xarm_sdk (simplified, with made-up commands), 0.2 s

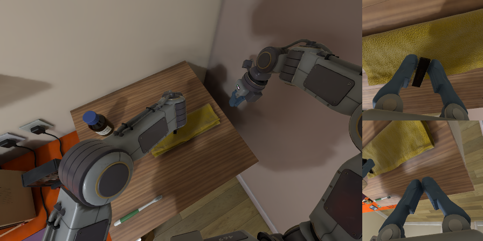R 432 -245 314, -9 29 -95, -1 -96 -29, 0. L 431 -32 210, 0 0 -100, -19 -98 0, 15. Base. Camera 216 -12 786, 37 -8 -93, -20 -98 0
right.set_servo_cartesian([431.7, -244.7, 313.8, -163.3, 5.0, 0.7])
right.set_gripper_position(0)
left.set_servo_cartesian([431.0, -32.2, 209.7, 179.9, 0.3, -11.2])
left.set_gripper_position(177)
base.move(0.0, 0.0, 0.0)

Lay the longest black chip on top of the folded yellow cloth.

left.set_servo_cartesian([429.6, -26.4, 172.7, 179.9, 0.0, -11.2])
left.set_gripper_position(152)
base.move(-0.1, 0.1, 0.0)
